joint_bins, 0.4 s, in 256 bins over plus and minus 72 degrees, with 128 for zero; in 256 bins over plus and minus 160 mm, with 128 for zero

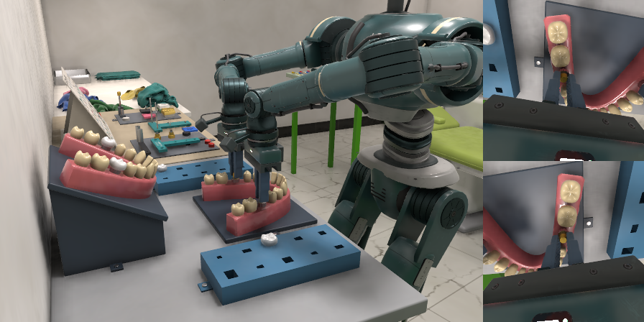R joints 77 29 -87 103 -102 89 -112, 426 -77 79, -1 0 -100, 11 -99 0, 13. L joints 96 27 -111 103 -89 71 -110, 427 83 79, 0 0 -100, -9 -100 0, 13. Torso joints 433. Base. Camera 799 886 469, -35 -88 -33, -92 38 -2

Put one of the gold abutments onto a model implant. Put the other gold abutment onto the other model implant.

127 128 128 128 127 127 128 21 127 128 128 128 127 128 128 20 128 128 128 128
